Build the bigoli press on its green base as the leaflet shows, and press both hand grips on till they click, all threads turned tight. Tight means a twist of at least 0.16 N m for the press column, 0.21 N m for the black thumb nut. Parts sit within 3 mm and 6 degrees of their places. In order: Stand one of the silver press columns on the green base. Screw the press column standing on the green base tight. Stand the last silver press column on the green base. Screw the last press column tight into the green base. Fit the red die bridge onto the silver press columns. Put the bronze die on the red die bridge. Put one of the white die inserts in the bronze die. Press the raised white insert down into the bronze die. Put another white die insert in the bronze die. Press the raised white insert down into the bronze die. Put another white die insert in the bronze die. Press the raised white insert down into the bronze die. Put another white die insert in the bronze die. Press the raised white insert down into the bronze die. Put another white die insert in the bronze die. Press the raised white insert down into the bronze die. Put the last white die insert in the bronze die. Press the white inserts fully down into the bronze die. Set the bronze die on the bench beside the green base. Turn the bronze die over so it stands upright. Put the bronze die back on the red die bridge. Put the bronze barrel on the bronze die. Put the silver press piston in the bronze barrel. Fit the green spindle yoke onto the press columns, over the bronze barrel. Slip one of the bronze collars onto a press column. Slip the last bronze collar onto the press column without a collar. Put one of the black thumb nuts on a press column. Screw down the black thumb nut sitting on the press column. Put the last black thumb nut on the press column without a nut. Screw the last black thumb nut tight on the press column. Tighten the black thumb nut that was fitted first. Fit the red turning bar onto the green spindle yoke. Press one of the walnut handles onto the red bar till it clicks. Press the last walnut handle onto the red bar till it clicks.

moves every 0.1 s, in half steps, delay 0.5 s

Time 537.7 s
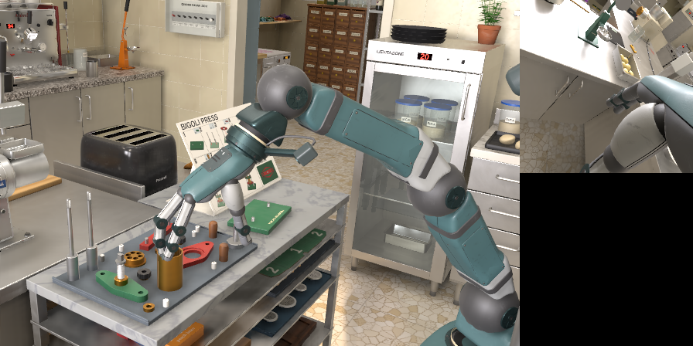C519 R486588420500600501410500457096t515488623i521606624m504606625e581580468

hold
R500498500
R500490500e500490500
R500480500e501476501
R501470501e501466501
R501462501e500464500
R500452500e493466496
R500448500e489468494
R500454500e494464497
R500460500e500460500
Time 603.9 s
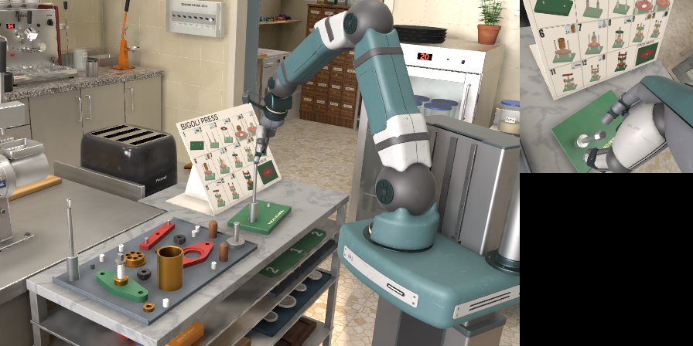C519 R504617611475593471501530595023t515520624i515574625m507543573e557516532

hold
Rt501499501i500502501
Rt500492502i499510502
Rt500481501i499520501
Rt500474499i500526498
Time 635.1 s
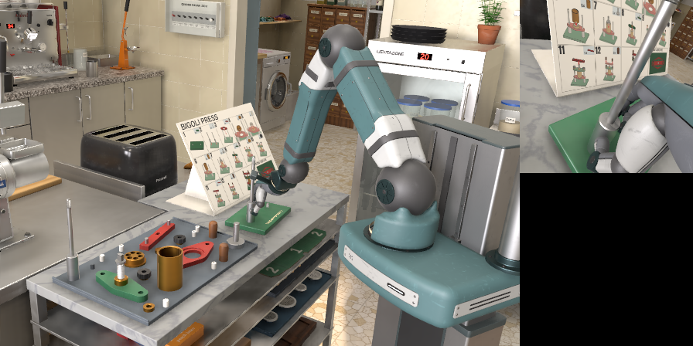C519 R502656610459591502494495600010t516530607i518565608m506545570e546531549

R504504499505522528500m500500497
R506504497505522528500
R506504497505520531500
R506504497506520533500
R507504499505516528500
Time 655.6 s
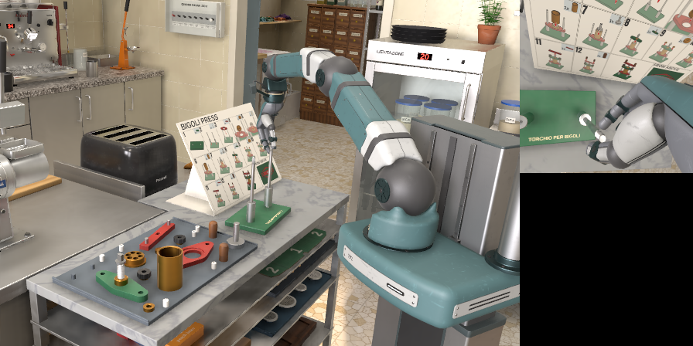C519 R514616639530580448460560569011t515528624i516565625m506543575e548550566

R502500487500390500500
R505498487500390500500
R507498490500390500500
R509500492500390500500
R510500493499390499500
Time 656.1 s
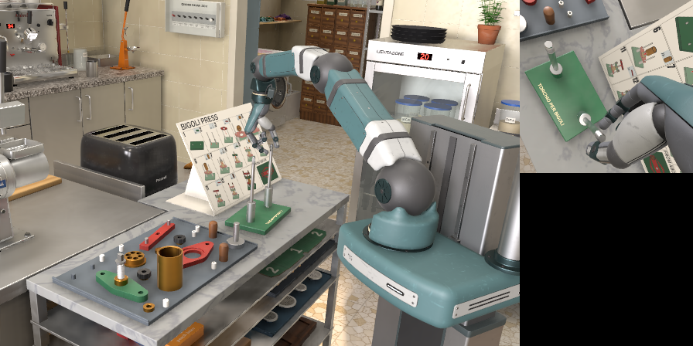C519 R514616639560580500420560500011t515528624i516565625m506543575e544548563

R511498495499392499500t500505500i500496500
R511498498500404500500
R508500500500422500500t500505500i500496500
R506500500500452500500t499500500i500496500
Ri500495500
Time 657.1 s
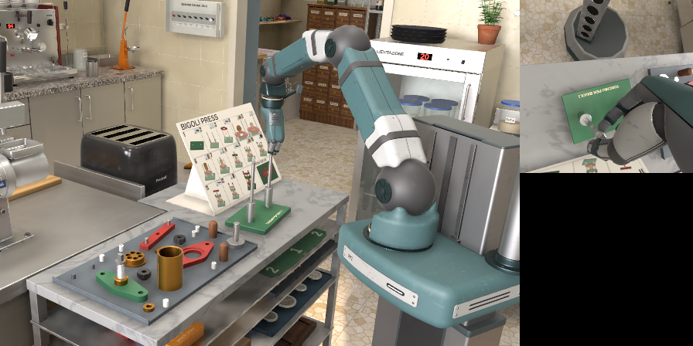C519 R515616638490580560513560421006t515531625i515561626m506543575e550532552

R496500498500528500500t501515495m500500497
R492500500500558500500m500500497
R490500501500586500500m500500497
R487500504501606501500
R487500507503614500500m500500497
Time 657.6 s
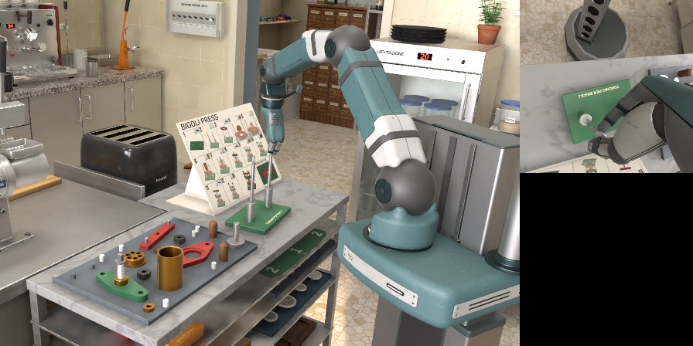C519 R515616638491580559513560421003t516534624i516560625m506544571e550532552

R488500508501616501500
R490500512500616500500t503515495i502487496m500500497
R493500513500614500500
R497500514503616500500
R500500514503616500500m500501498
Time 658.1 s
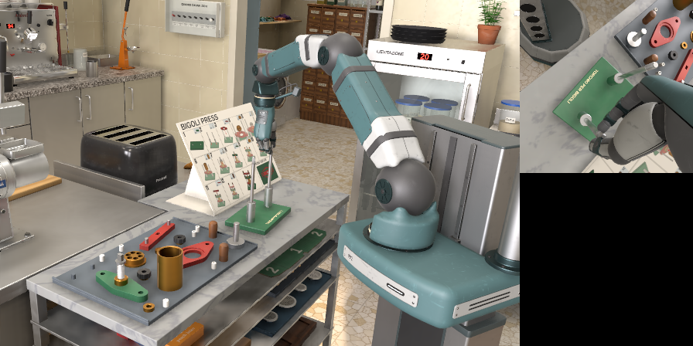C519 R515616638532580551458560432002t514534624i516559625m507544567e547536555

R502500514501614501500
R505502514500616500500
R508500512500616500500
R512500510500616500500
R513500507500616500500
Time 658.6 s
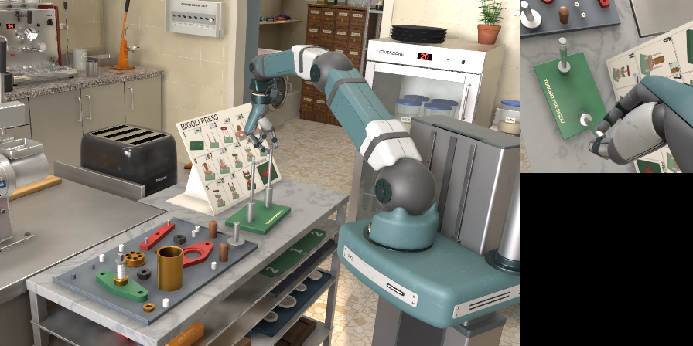C519 R514616639560580495421560506003t515534624i516559625m507544564e544547563

R514500503500614500500t503514496i502489497
R514500500500614500500t503516495i502488496
R514500498500616500500t503511497i501492498
R514500495500616500500t503510497i501494498
R512502492499614499500t503508498i500496498m500500501
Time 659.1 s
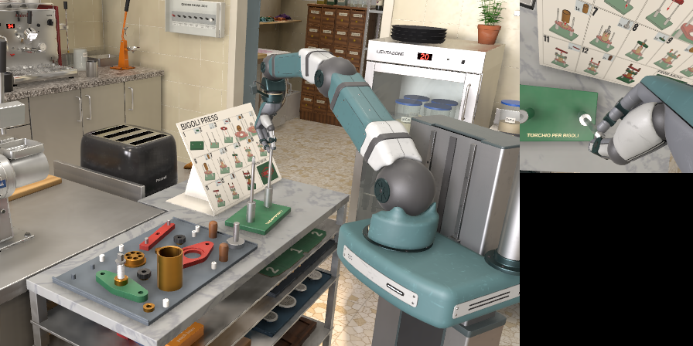C519 R514616639523580445469560574003t515534624i516559625m507545562e548551566

R510502490497614500500
R507500487500616500500
R505500487500616500500m500500501
R502500487497616500500t502510497i500495499
R498500489497616500500
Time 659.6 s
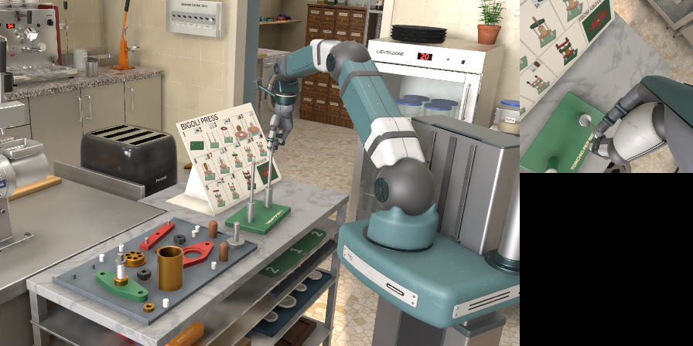C519 R515616640462580454550560562004t515533624i516559625m507545562e553541562

R495500489500614500500
R496502490500600500500t503509498
R496502493500580500500
R496500496500548500500t503510497i501494498m500500499
R499500499t503512496i501493498
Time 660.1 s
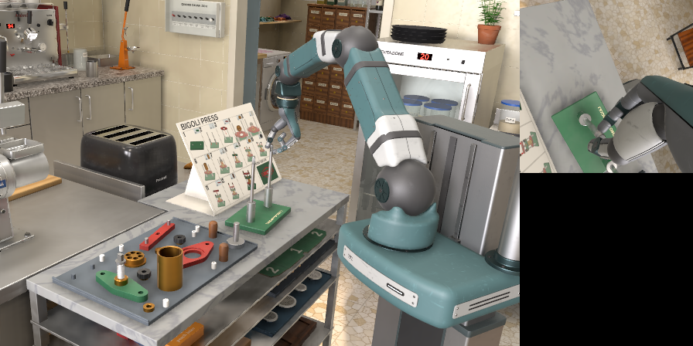C519 R516616639441580512578560484004t515533624i516560625m507545564e554532554

Rt503514496i501492498
R500500500500500500500t503515495i501490497
Rt504516495i502489496
Rt503513496i502491497
Rt501505499i501497499
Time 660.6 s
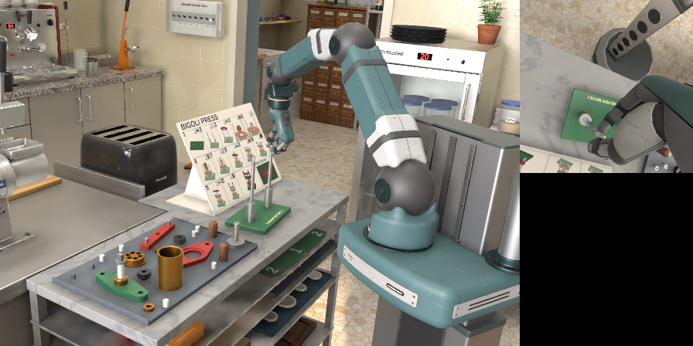C519 R516616638463580548548560437004t515533625i516559625m507545563e552530551

Rt500499500i500501500
Rt500497500i499503500
Rt500496500i499504500
Ri499504500
hold
Rm500499505
R501500501500496500500i500501501m500499504
R503500503500472500500m499499508
R505500506500440500500i500501500m499500505
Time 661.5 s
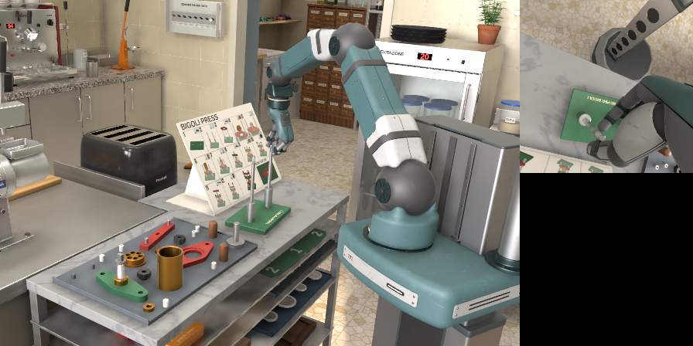C519 R516616638464580548548560436009t515529625i516562625m507545563e552530551

R505500509500412500500m500501504
R505500511500396500500m500500502
R504500513500388500500m500500502
R500500511500386500500m500500502
R497500511500384500500m500500502
R495500510500384500500
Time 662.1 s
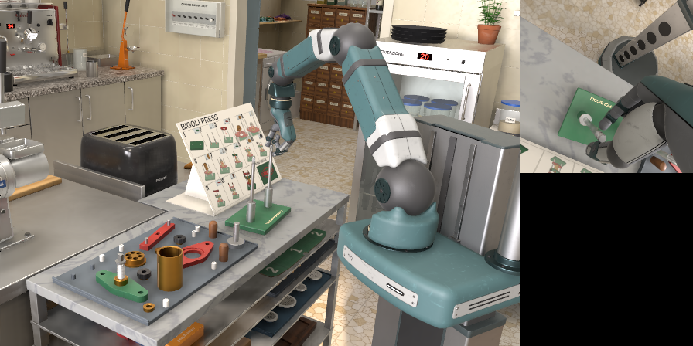C519 R516616638454580538561560449011t515528625i515565626m506543570e553530552

R493500510501384501500
R490500510501384501500
R489500505500384500500
R489500502500386500500
R487500501500384500500
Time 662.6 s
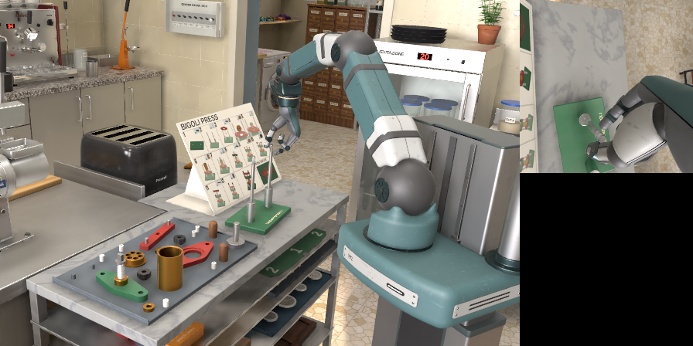C519 R516616639444580479575560527011t515528625i515566625m506544573e554535558

R487500498500384500500
R489500494500386500500
R489500491500386500500
R490500490500384500500
R493500490500386500500
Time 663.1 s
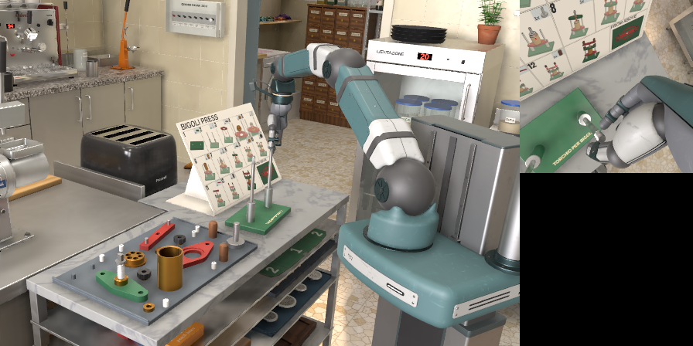C519 R515616640492580440511560579011t515528625i515566625m506543574e551546565

R498498489500386500500
R500498486500384500500
R500498486500384500500
R505500487500386500500
R507500490500386500500
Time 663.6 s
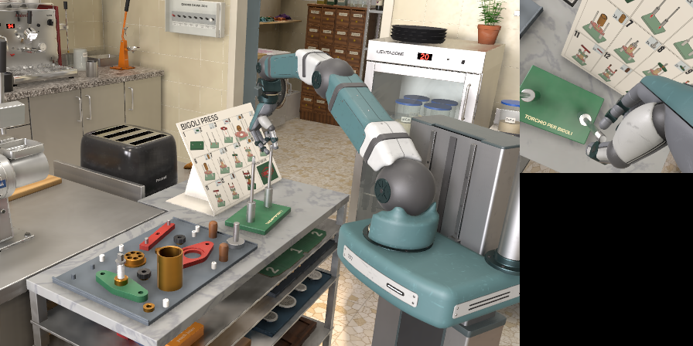C519 R514617639549580465435560546011t515528625i515566625m506543574e546551566

R510500490500384500500
R510500490500384500500
R511498495499388499500t500506499i500496500
R510498499499400499500
R508500500500420500500t500506500i500496500
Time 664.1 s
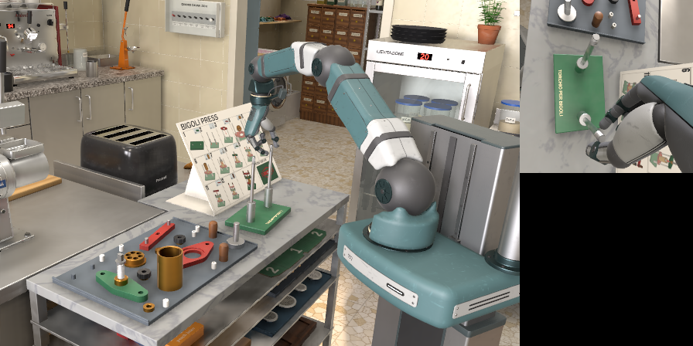C519 R514616638553580528429560464011t515528625i515566625m506543574e545542559

R506500500500452500500t500499500i500496500
R501500499500482500500t499500500i500499500
Rt500505498i501495498
Rt501512497i502491497m500500497
Rt501515495i502488496
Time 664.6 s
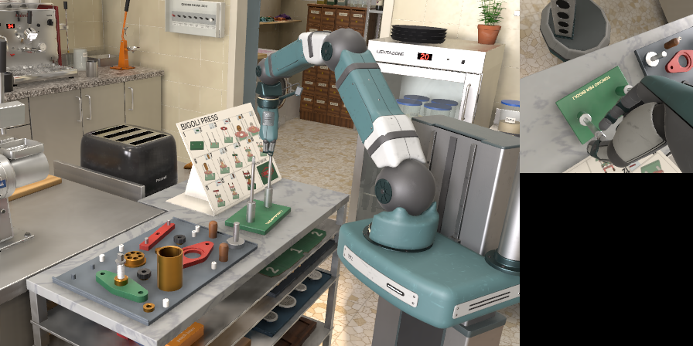C519 R515616638503580560496560420007t515532624i515563625m506543574e549533553

Rm500500497
R500500500500504500500t501514496m500500497
R497500500500530500500m500500497
R492500500500560500500m500500497
R490500501500586500500m500500497
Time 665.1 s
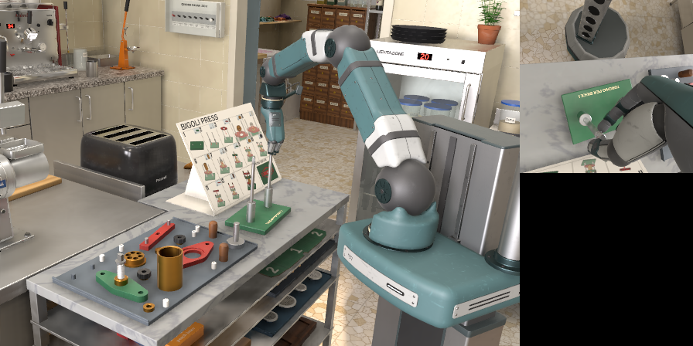C519 R515616638490580559513560421004t515533624i516560625m506544573e550532552

R489500502501604501500
R487500507503614500500t504514496m500500497
R488500508501616501500
R491500511501616501500
R494500514501614501500m500501498
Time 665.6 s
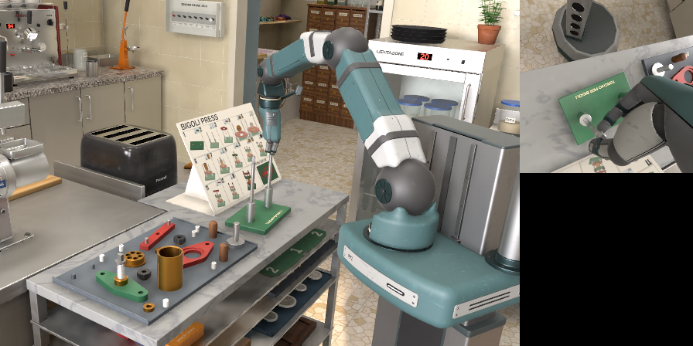C519 R515616638504580560495560420003t514533624i516559624m507544568e548533553

R497500514500616500500
R500500514500616500500
R502500514501616501500
R505500511503614500500
R508500512500616500500
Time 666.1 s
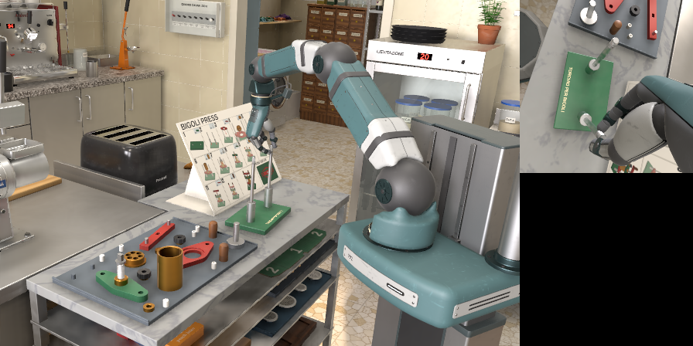C519 R514616638554580527429560464003t514534624i516559625m507544565e545543560

R511500509500616500500t505513496i501492498
R513500507500616500500t505514495i501491497
R514500503500616500500t505512496i501493498
R513502502500614500500t504511497i500494498
R514500498500614500500t504512496i500493497
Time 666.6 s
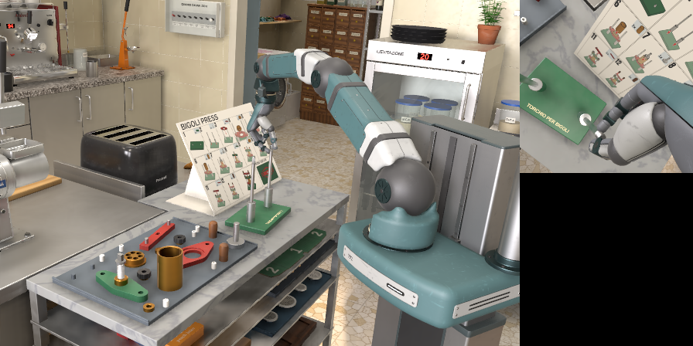C519 R514616639549580465435560547003t514534624i516559625m507545563e546551566

R511500495500616500500t503508498i499497499m500500499
R510500493500616500500t503507498i500498500
R510500490499614499500m500500501
R507500487497616500500
R505502487500616500500
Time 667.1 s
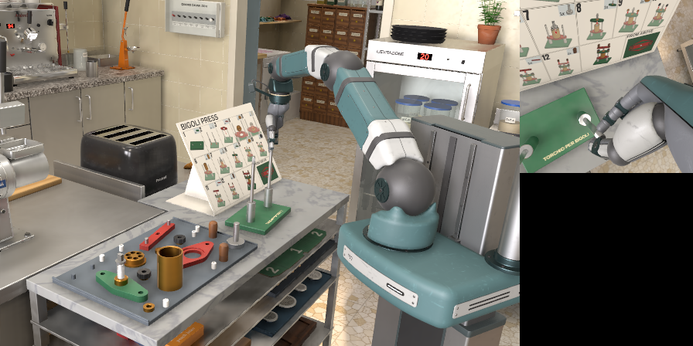C519 R515617640491580441511560579004t515533624i517559625m507545563e551546565

R502502487500616500500
R498500486497614500500
R495500489497612500500
R495502491500600500500
R495500491500582500500t501507498i500497499
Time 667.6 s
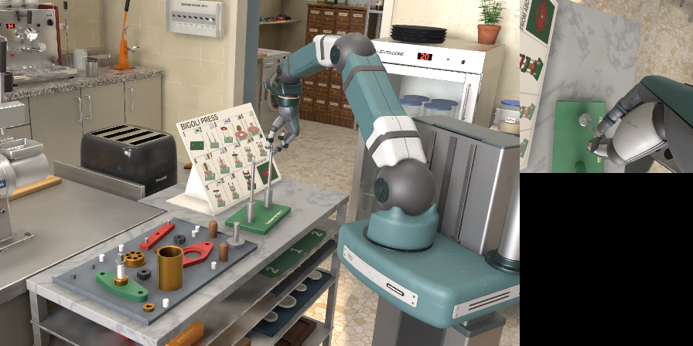C519 R516617639443580480575560527004t517533624i516560625m507545563e554535557

R496500496500548500500t501509497i500496498
R499500499500518500500t501511497i500494498
R500500500t501512497i501493498m500500499
Rt501513496i501492498
Rt501511497i501493498
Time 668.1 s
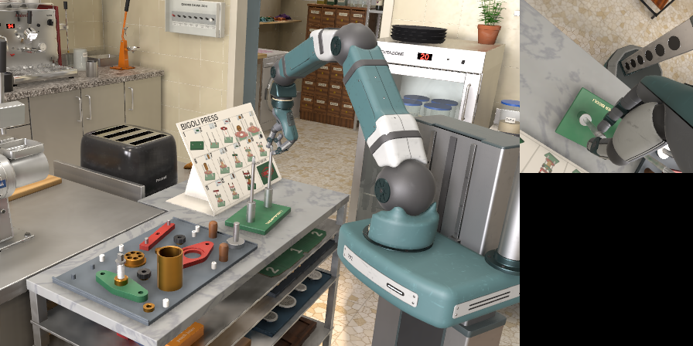C519 R516617638454580539561560449004t517533624i516560625m507545564e553530552

Rt500504499i500497499
Rt500499500i500501500m500500501
Rt500497500i500503500
Ri500503500
hold
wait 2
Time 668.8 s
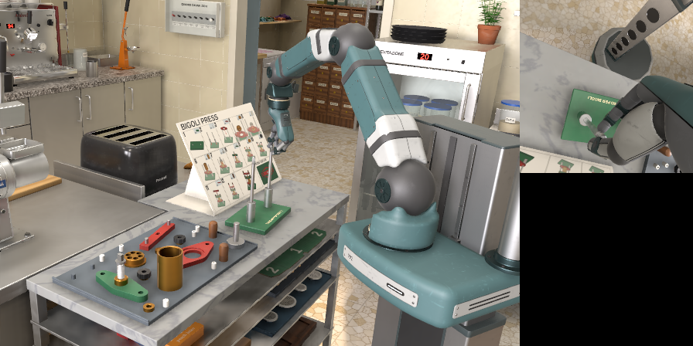C519 R516617638464580548548560436005t516532624i516560625m507545563e552530552

R500500500500496500500t500499500i500501500m500501503
R503500503500470500500t499498500i499502501m500499507
R505500506500440500500m500499505
R507500507500414500500
R507500510500396500500i500501500m499500502
R504500513500386500500
R498500513500384500500m500500502
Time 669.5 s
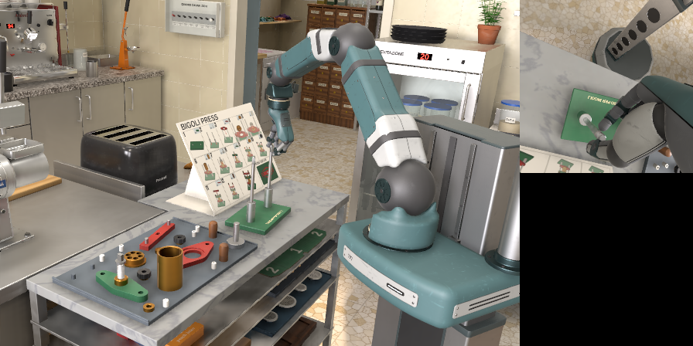C519 R516617638463580548549560437008t516530624i516563625m507545564e552530552

R497500511500384500500m500500502
R495500510500384500500m500500502
R493500510501386501500m500500502
R490500510501386501500m500500502
R489500505500384500500
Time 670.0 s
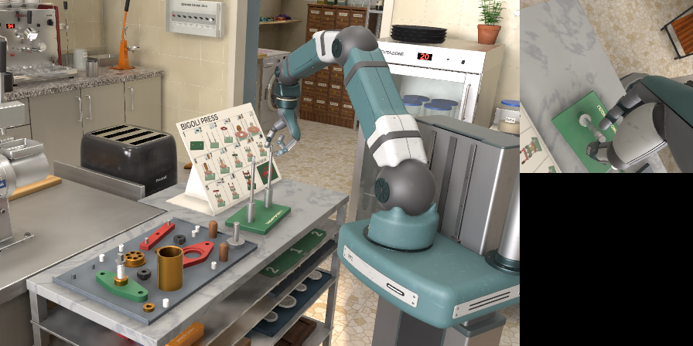C519 R516617639440580505580560493011t515529624i515565626m506544571e554532555

R487500504500384500500
R487500501500386500500
R489500497500386500500
R489500494500384500500
R489500491500384500500
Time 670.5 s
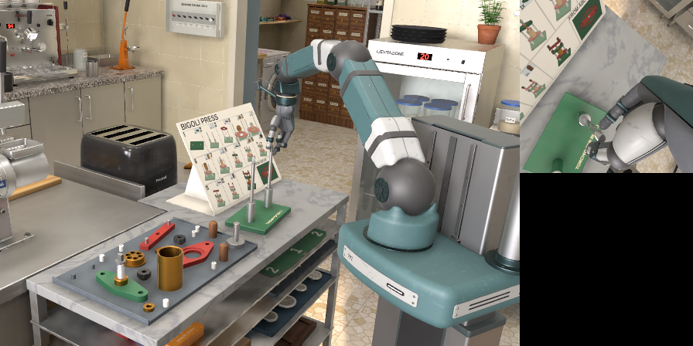C519 R515617640468580449543560567011t515528624i515566626m506544573e553542562

R490500490500386500500
R493498490500386500500
R496498487500384500500
R499500487500386500500
R502500487500384500500
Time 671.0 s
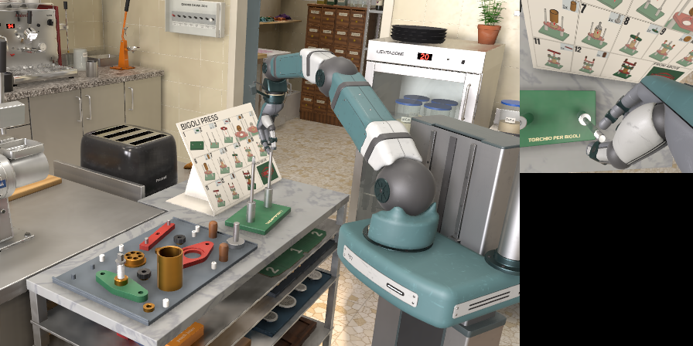C519 R515617640530580448460560569011t515528624i515566626m506544574e547551567

R505500487500384500500
R507500487500384500500
R510498490500384500500
R510498493499384499500
R511500495499388499500t500505500i500495500
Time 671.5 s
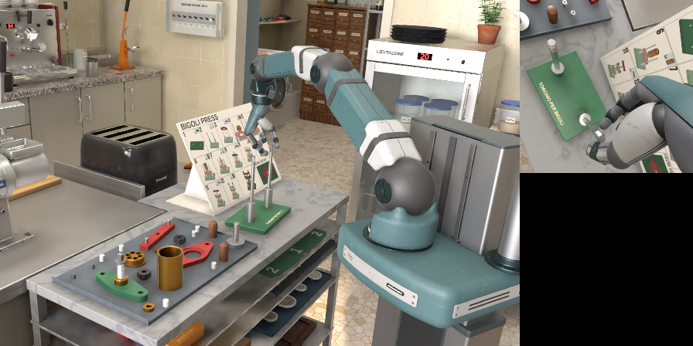C519 R514617639560580503420560497011t515528624i515566626m506544574e544547563

R511500498500400500500
R510500499500418500500i501494500
R506500500500452500500t500499500i501494500
R500500500500484500500t500504499i501495499
Rt500510497i501491497m500500497
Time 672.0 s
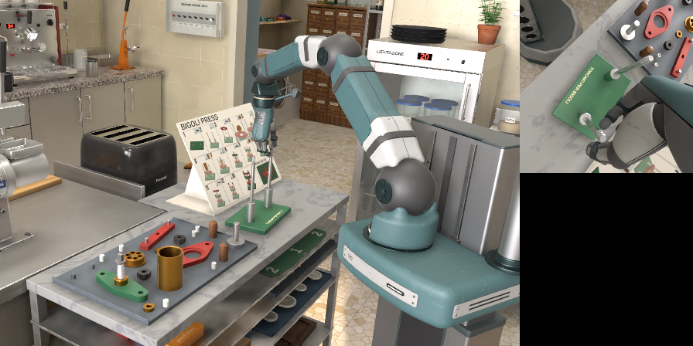C519 R515617638525580555466560428011t515528624i515566626m506544574e547536555

Rt501516495i502487494
Ri502487495m500500497
R500498500500500500500t500515495i502487495m500500497
R500498500500502500500m500500497
R496500498500528500500m500500497
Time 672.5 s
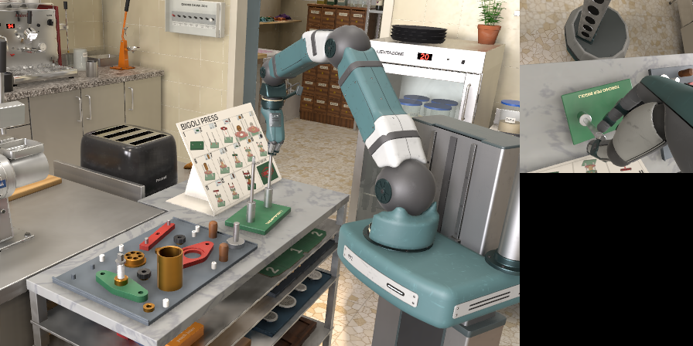C519 R515617638490580560513560421006t516531625i516560626m506544574e550532552

R492500500501560501500
R489500502501588501500t502514496m500500497
R487500504500606500500
R487500507500614500500
R490500510503614500500i502487496m500500497
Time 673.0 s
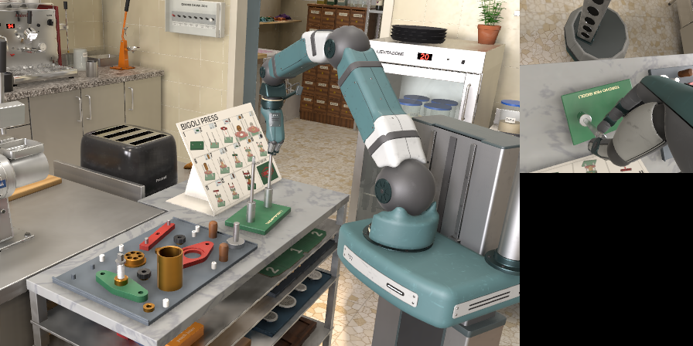C519 R515617638491580559513560421003t515533624i516559625m506544569e550532552

R491500511503616500500
R494500514503616500500
R497500514501614501500
R500500514500614500500
R505500514500616500500
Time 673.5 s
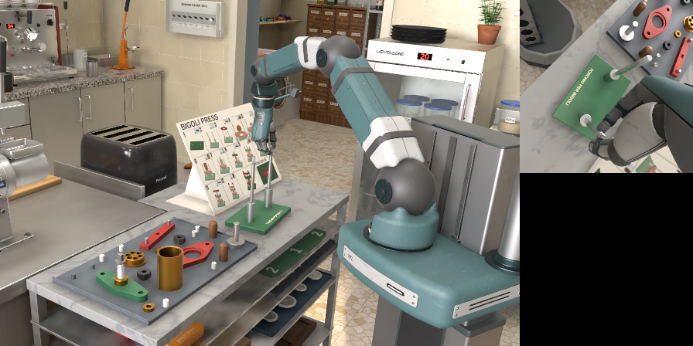C519 R515617638538580546451560437003t515533624i516559625m507544566e546539557

R507500513501616501500
R510500510500616500500
R511500509500616500500
R513500507500616500500
R516500502500614500500
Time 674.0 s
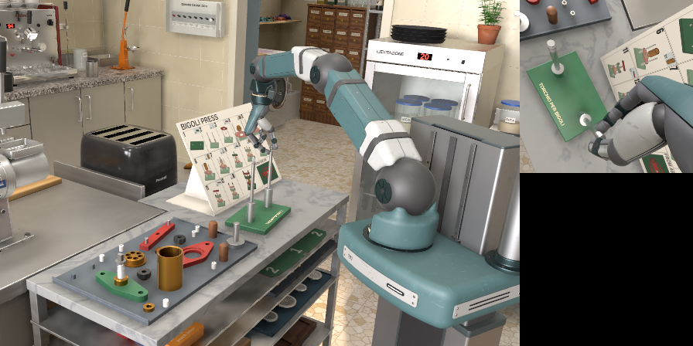C519 R514617639559580489422560514003t515533624i516559625m507544563e544549564

R514500500500616500500
R514500498500616500500t504515495i502488496m500501499
R513500493500616500500
R512500492497614500500
R509500489497614500500
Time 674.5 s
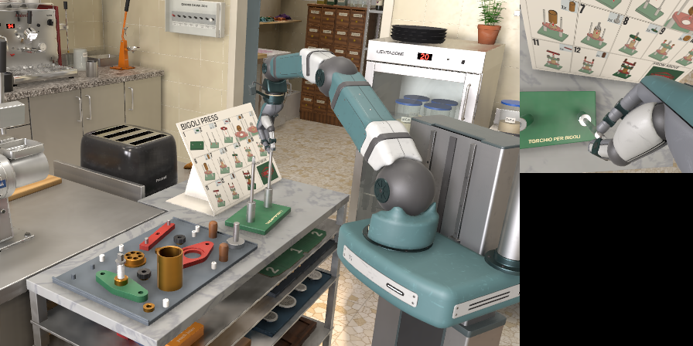C519 R515617640517580443477560577003t515533624i516558625m507544563e549550566

R507500487500614500500
R503500486500614500500
R500500486497616500500
R499500487497616500500
R496500487500614500500
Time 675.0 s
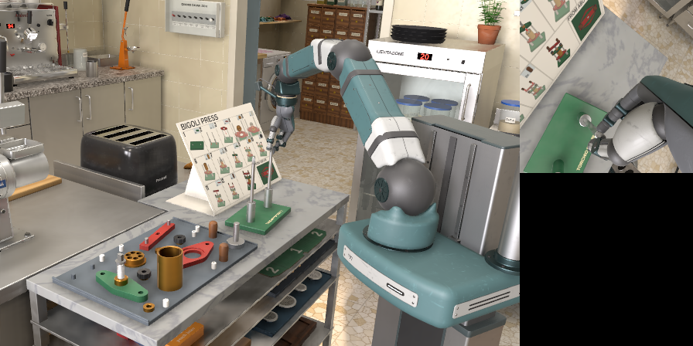C519 R516617640457580458557560556004t516533624i516558625m507545563e554539560

R493500490500600500500
R493500493500580500500
R496500496500548500500
hold
hold
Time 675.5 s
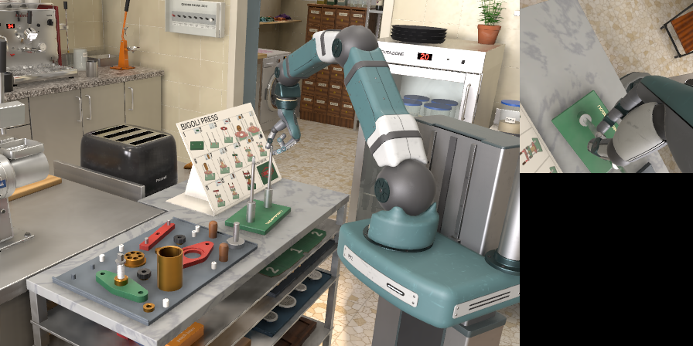C519 R516617639443580519576560475004t516533624i516558625m507545563e554531553

hold
Rt502508498i501493498
Rt500501500i500499500
Rt500498500i500502500
Rt500496500i499504500
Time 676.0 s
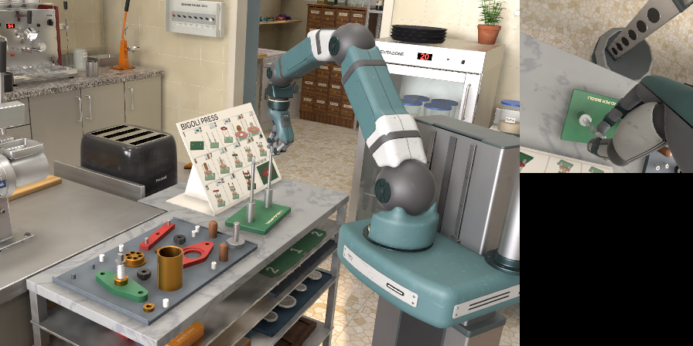C519 R516617638464580548548560436004t516533624i516558625m507545563e552530552

Ri499504500
hold
Ri500503500m500500502
hold
Rm500499507
Rm500497506
R501498501500486500500m500499507
R504498504500456500500m499500505
R505500506500426500500
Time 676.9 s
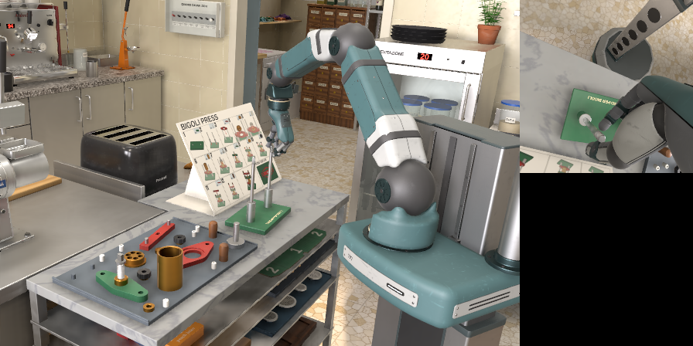C519 R516617638463580548549560437011t516528624i515564626m507545563e552530552

R505500509500404500500m500500502
R504500513500390500500
R502502514500386500500
R500502511500384500500
R497500511500384500500
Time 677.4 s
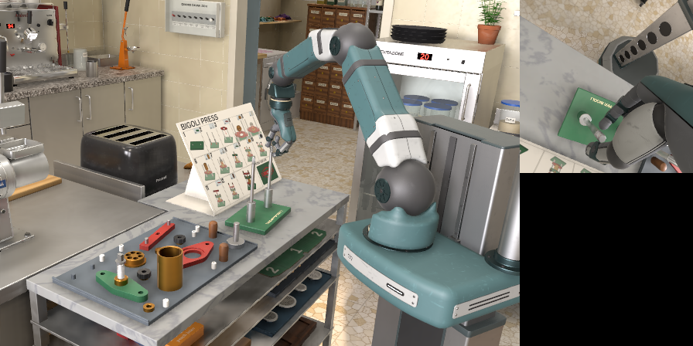C519 R516617638454580538562560449011t516528624i516565626m506543572e553530552

R493498510500386500500
R490500510500386500500
R490500507501386501500
R489500505501384501500
R487500501500384500500
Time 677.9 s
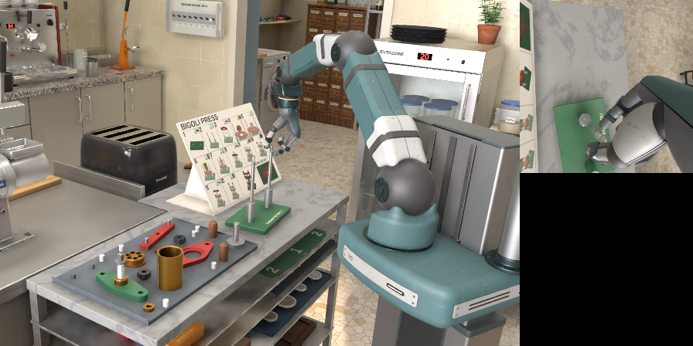C519 R516617639444580479575560528011t516528624i516565626m507543574e554535557

R487500498500384500500
R489500497500384500500
R489500494500386500500
R490500490500386500500
R493500490500386500500
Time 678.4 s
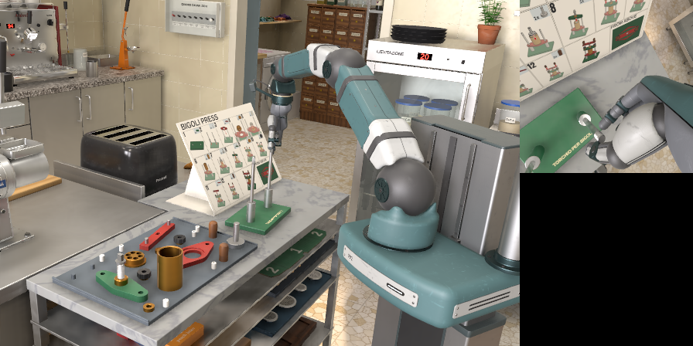C519 R515617640492580440510560579011t516528624i516565626m507543574e551545564

R495500489500386500500
R498500486500384500500
R500500486500384500500
R502498487500386500500
R506498489500386500500
